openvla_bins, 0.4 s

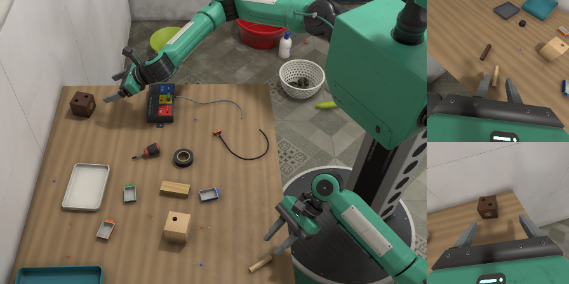R -339 -179 1562, -83 26 49, 14 -76 63, 96. L 156 263 1209, -60 75 30, -55 -65 53, 36. Base. Camera 1174, 0 -64 -77

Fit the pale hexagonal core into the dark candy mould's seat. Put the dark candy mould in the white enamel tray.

106 137 124 128 134 137 216 128 128 128 128 128 128 84 128 128 128
